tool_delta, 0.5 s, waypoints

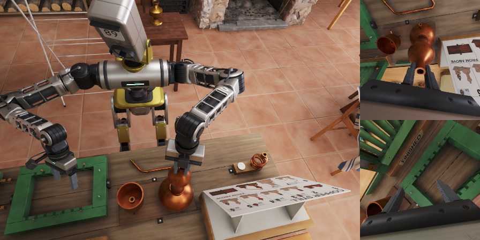R -369 803 259, 0 89 -45, -88 22 42, 83. L 57 656 259, -3 98 -20, 99 0 -16, 23. Base. Camera 988, 7 81 58, 100 -8 0

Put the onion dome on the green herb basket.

R500500500500500500500 L502500509500500500477 B500501500
